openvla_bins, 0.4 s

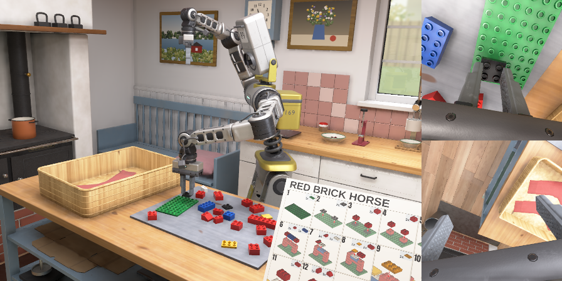R -107 -373 1817, -3 97 24, 5 24 -97, 110. L -91 195 1495, -3 97 24, -91 -13 40, 24. Base. Camera 618, 3 -97 -24

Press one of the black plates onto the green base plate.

128 128 128 128 128 128 255 120 137 140 127 133 130 2 128 128 128
